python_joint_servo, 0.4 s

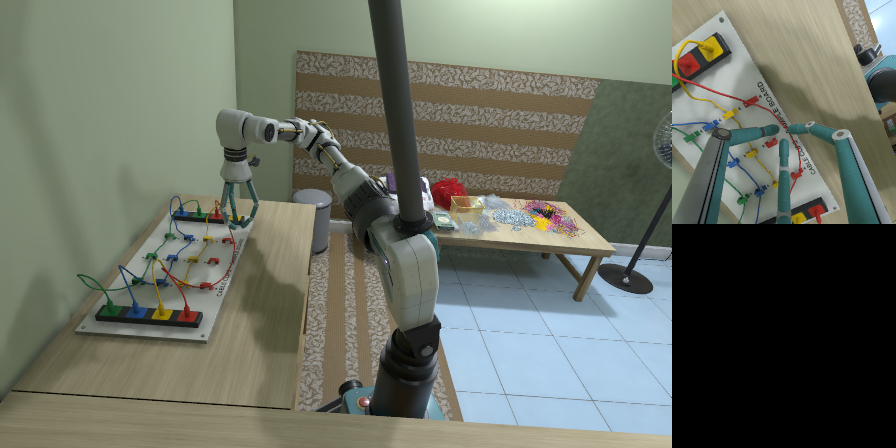R joints 150 81 -103 135 116 -105 -48, 449 -336 125, 1 0 -100, -27 96 0, 16, tips 0 -15 199, 12 7 199, -12 7 200. Torso joints 141. Base. Camera 466 718 732, -25 -83 -49, -97 24 8
arm.servo_j([2.622, 1.412, -1.791, 2.360, 2.024, -1.837, -0.846])
arm.gripper.move(0.016)
arm.move_thumb(0.000, -0.015, 0.199)
arm.move_index(0.012, 0.007, 0.199)
arm.move_middle(-0.012, 0.007, 0.200)
torso.move(0.141)
base.move(0.000, 0.000, 0.000)

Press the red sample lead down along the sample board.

arm.servo_j([2.471, 1.450, -1.859, 2.384, 1.844, -1.723, -1.002])
arm.gripper.move(0.018)
arm.move_thumb(0.000, -0.016, 0.199)
arm.move_index(0.013, 0.008, 0.199)
arm.move_middle(-0.013, 0.007, 0.200)
